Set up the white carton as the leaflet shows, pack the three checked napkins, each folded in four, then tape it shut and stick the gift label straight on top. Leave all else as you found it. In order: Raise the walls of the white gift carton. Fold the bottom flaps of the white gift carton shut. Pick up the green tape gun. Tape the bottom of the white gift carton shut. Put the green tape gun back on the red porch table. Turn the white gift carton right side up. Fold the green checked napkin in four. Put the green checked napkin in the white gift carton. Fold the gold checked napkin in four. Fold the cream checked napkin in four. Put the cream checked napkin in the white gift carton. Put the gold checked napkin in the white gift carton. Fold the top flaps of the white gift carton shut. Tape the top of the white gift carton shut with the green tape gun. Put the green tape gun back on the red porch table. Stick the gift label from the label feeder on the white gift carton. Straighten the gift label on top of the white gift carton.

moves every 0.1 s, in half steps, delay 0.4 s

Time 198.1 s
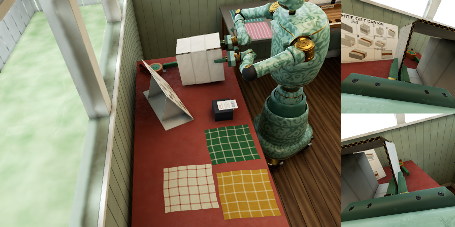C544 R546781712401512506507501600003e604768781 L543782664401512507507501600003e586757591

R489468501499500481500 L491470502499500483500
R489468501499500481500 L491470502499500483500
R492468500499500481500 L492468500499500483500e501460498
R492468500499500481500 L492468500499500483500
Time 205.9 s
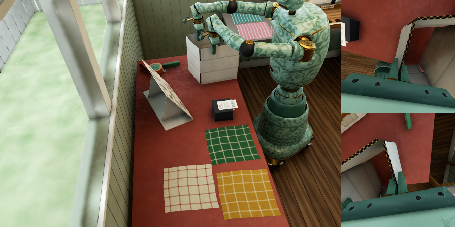C544 R523771712499600501485499599003e582735750 L542771667499600501485499599003e583728608

hold
hold
hold
hold
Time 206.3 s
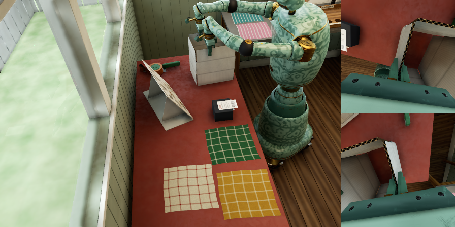C544 R526772713499600501485499599003e583735754 L536772666499600500485500599003e583729611

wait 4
R501500502 L501502496
R501502502 L499504496
R501502502 L499504496
R501502502 L501504496
R501502502 L501504496
R501502502 L501504496
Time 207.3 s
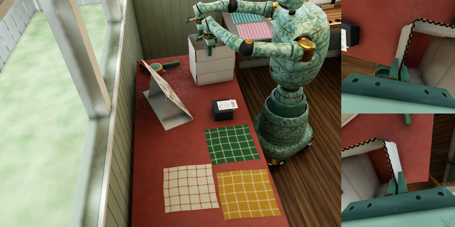C544 R526773713499600501485499599003e583735754 L536772666499600500485500599003e583729611

R501504502 L501504496
R501504502 L501506496498500501500
R501496502 L502498499499500502500
hold
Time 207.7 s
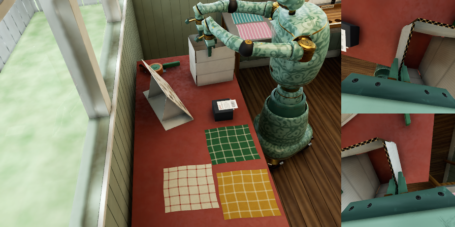C544 R526774713499600501485499599003e583736755 L536773666499600500485500599003e583730611

hold
R502498501
hold
hold
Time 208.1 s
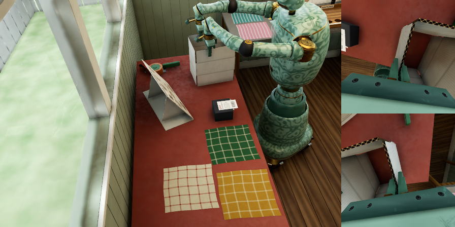C544 R526774713499600501485499599003e583736755 L536773666499600501485499599003e583730611

R501498502500500500527 L501500496
L501500496496500501500
R501498502502500501500
hold
R502486499500500500515
R502466499
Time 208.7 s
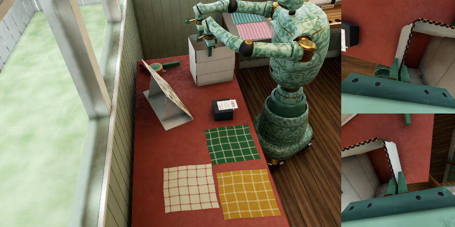C544 R526774713499600501485499599003e583736755 L536773666499600501485499599003e583730610

R502450501
R502446501
R502446499
R502448501
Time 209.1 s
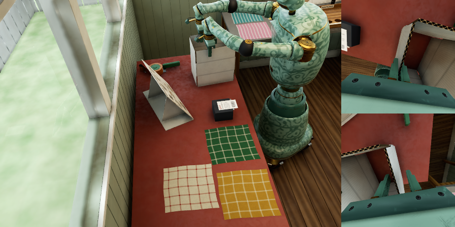C544 R526772714499600502485498599045e583735755 L536773665499600499485501599003e583730611

R502458501
hold
hold
hold
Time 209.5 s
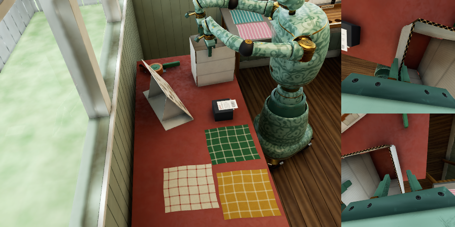C544 R526761714499600501485498599045e584727753 L536773665499600499485501599003e583730611

hold
R531494492 L501498496508502502500
R562492486500498500497 L502500494515502504500
R575492484 L502500492517500505500
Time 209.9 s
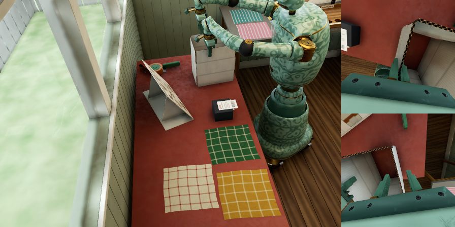C544 R526756714499600502485498599045e584724751 L536773665499600499485501599003e583730611

R575494484 L504500493515500504500
R573496485497500495500e517494534 L502500494517500505500
R573494483497498495500 L502502494518500503500
R573492483 L502502494517500505500
